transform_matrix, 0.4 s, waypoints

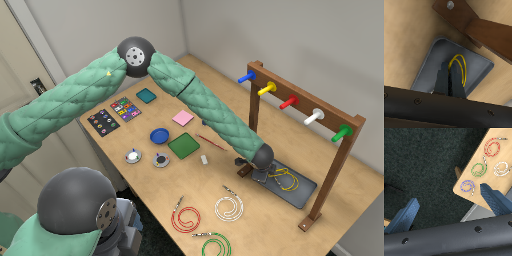R 642 9 508, 0 0 -100, 0 100 0, 110. L 913 510 20, 15 25 -96, 27 92 29, 3. Camera 838 -121 1024, -19 63 -75, 98 17 -11
right matrix: -1.000 0.001 -0.003 0.642 0.001 1.000 -0.002 0.009 0.003 -0.002 -1.000 0.508; gripper: 0.110
left matrix: -0.952 0.265 0.153 0.913 0.297 0.921 0.253 0.510 -0.074 0.286 -0.955 0.020; gripper: 0.003

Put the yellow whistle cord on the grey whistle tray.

right matrix: -1.000 0.001 -0.002 0.642 0.001 1.000 -0.002 0.009 0.002 -0.002 -1.000 0.507
left matrix: -0.954 0.259 0.149 0.913 0.291 0.921 0.261 0.508 -0.070 0.292 -0.954 0.024; gripper: 0.020
